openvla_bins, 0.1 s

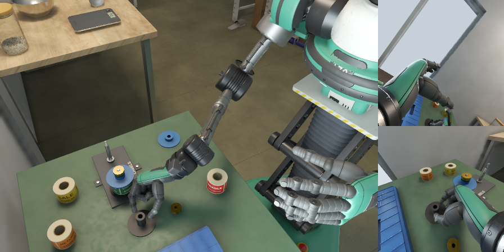R -120 222 780, -22 96 16, -93 -25 28, 18, tips 15 24 124, 15 70 125, 6 44 73, -10 40 65, -21 39 59. L 162 64 461, -88 -32 35, 45 -35 82, 96, tips 15 12 123, 21 -106 124, 4 -106 125, -13 -107 122, -28 -104 102. Camera 749, 0 -70 -71

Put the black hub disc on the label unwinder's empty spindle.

127 131 129 128 128 128 61 128 128 128 128 128 128 128 128 128 128 128 128 128 128 128 128 128 128 128 128 128 255 128 128 128 128 128 128 128 128 128 128 128 128 128 128 128
